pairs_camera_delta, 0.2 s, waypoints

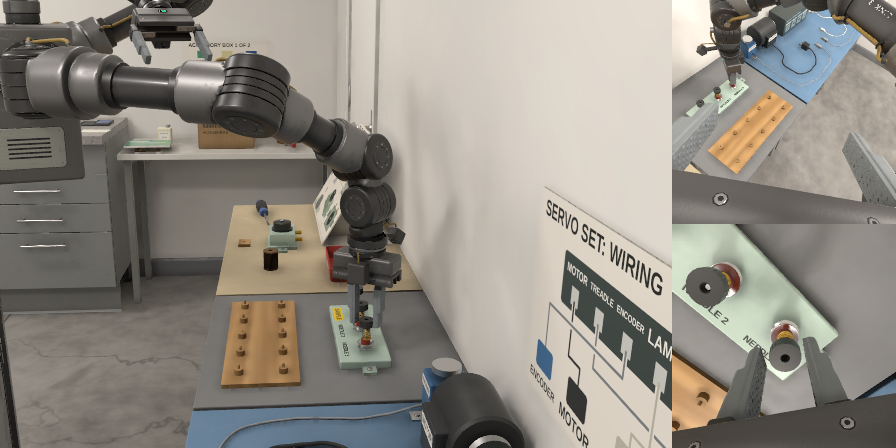R 53 165 1261, -1 96 28, 89 13 -44, 34. L -302 -322 1367, 42 75 -50, -85 14 -51, 110. Camera 1389, 1 -96 -28

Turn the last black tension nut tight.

R: position x=+0 y=+1 z=-1 rotation rx=+0.2 ry=-26.9 rz=-7.9 | L: position x=+0 y=+0 z=+0
